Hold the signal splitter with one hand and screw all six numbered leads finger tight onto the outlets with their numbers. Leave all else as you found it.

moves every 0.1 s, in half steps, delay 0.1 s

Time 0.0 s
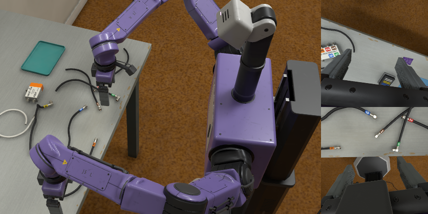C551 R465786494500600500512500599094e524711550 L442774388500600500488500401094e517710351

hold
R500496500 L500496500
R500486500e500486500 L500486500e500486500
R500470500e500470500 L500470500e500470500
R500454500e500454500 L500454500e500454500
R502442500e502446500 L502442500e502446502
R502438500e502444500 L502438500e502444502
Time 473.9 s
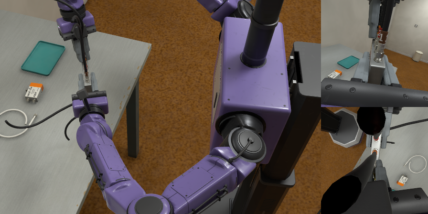C551 R452730478510596475407500463010e514683542 L454738469481500598598500519024e501712344

R508500498500610502500
R508500498498610502500
R508500498498610502500
R508498496498606502500e551440470
R506498498500580502500e535456470
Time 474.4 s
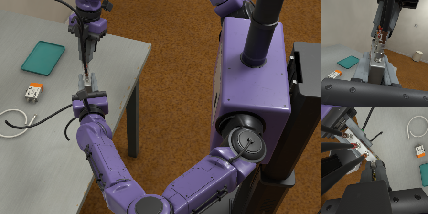C551 R453730478486596476411498545010e525671544 L454738469481500598598500519024e501712344

hold
R502500500500514500500
hold
hold
hold
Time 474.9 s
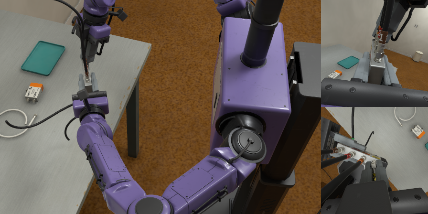C551 R454730478478596482432498573010e530666541 L454738469481500598598500519024e501712344

R500498500500462500510
R498500500500424498507
R494500504502398498500
R492502506502392498500
R492500504500390498500
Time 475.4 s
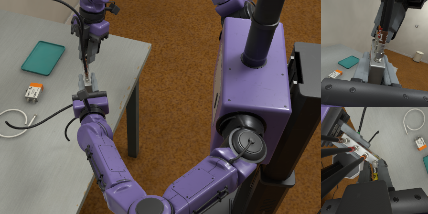C551 R453730477486596476411498545017e525671545 L454738469480500598598500520024e502712344

R494500500500388496500e443558488
R494498496500388498500
R494500496502390498500
R494500496502390498500
R496502496502390498500
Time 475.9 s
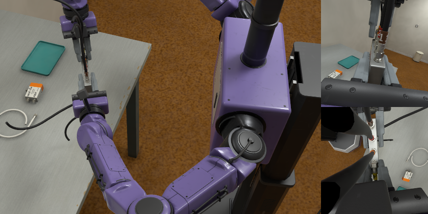C551 R452730478510596475407500463017e514683541 L454738469480500598598500520024e502712344

R498500494500390498500e457536438
R498500494500396498500
R498500496500428498500
R500502498500462500500
hold
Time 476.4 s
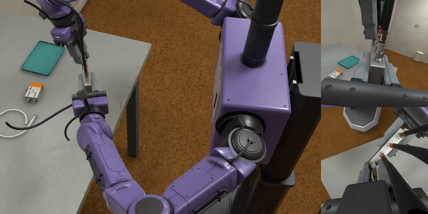C551 R451730477526596490460501408017e505689529 L454738469481500598598500519024e501712344

hold
hold
R500498500
R500498500502504500483
R500498502500532500500
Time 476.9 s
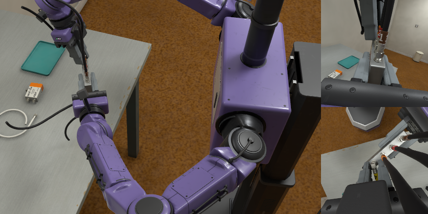C551 R451730477526596491465501406017e505690528 L454738469481500598598500519024e501712344

R502498504500568500500
R504498508500596502500e529478559
R506496508500608502500e537472564
R506496506498612502500e543468562
R506496504498612502500
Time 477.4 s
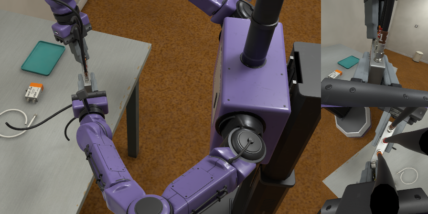C551 R451730478519596480425501434010e509686536 L454738469481500598598500519024e501712344

R508498502500610502500
R508498500500610502500
R508498500500610502500e551450518
R508498500498610502500e550448504
R508498498498610502500e552444488
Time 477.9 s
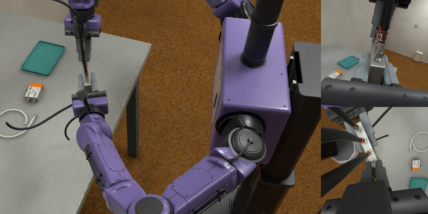C551 R452730478496596473401499513010e520676545 L454738469481500598598500519024e501712344

R508498498498608502500e551440468
R506498498500580502500e537452468
R504498498500544500500
hold
R500500502
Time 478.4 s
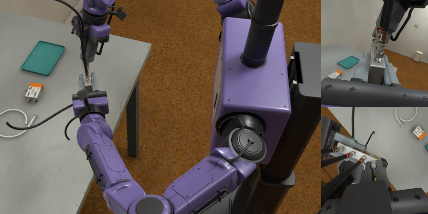C551 R454730477478596482431498573010e530666541 L454738469481500598598500519024e501712344

hold
hold
R502498500500494500510
R500498500500462500507
R498498502500426498500
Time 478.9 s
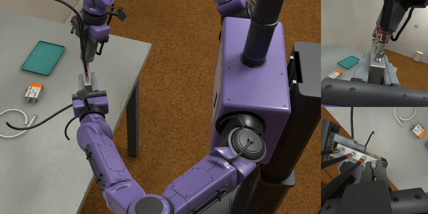C551 R453730477478596482432498573010e529666541 L454738469481500598598500519024e501712344

R494500504500400498500
R492500506500392498500
R492500502500390498500e444562504
R494500500500390498500e443558488
R494500496500388498500
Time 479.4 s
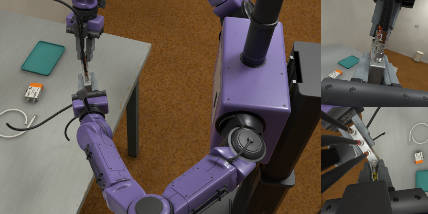C551 R452729478498596473400500505017e518679545 L454738469480500598598500520024e501712344

R494500498500390498500
R494500496500390498500
R496502496500390498500
R498502494500388498500e457536434
R498502494502396498500
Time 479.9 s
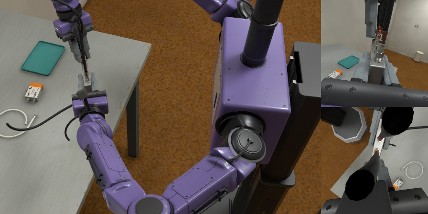C551 R451729478519596480424501435017e509686536 L454738469481500598598500519024e502712344

R498500494502428500500
R500500498500464500500
hold
R502500502500498500500
hold
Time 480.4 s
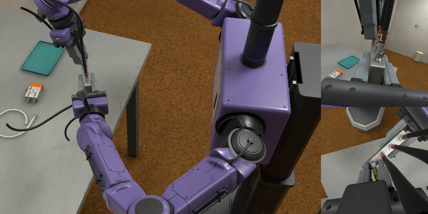C551 R450730477527596491464502407017e505690527 L454738469481500598598500519024e502712344

hold
hold
R502498502500538502483
R504498506500574502500
R506498508498602504500e533476573
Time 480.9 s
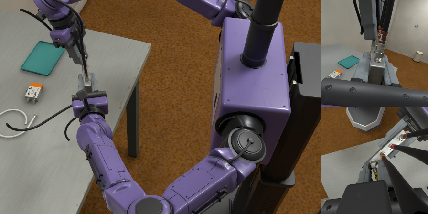C551 R450730477527596490460502409013e505689528 L453738469481500598598500519024e502712344

R508498508498610502500e539472572
R508498504498612502500e545468564
R508498502498610502500e548462552
R508498500500610502500e552458542
R508496500498610502500
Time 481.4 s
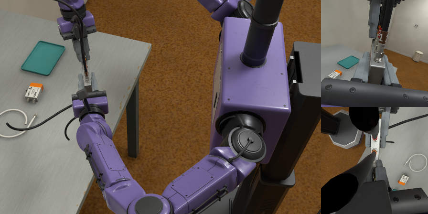C551 R452730478509596474406500466010e514683542 L454738469481500598598500519024e501712344

R508498500498610502500
R508498500498610502500
R508498498498610500500
R508498496498604500500e547442468
R506498496498572500500e531462473
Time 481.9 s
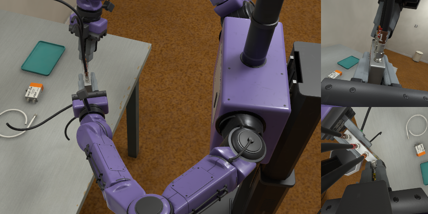C551 R453730478485596476412498548010e526671545 L454738469481500598598500519024e501712344

R504498498500536500500
hold
R500500502500502500500
hold
hold
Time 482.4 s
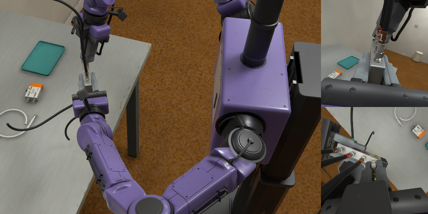C551 R454730477478596482432498573010e530666541 L454738469481500598598500519024e502712344

hold
R502498500500494500510
R500498502500462498507
R496500504500426498500
R494500504500400498500
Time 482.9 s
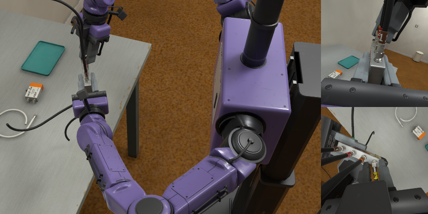C551 R454730477479596481427498569020e529667542 L454738469481500598598500519024e502712344

R492502504500392498500e447564520
R492500502500390498500e444560504
R494500500500390498500e443556488
R494500496500390500500
R494500496502390500500
